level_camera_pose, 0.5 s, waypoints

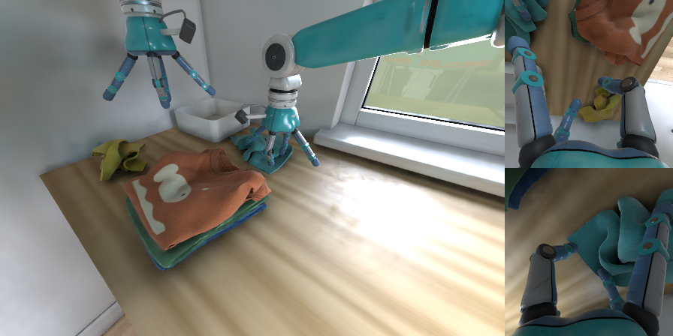R 62 236 390, 0 100 0, 54 0 84, 47, tips 0 -30 123, 95 0 110, 0 30 123, -96 0 109. L -174 95 378, 1 100 -4, 31 -4 -95, 39, tips 0 26 123, 93 0 112, 0 -26 123, -96 0 109. Base. Head 0 35. Camera 268, 0 58 82, 100 0 0
R516559348500600500554500584047t500500500i500500500m500500500r500500500 L456524344501600496531496405039t500500500i500500500m500500500r500500500 B500500500 E500500

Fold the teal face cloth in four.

R516563348500600500554500584048i501500499r499500500 Li503500497 E500501
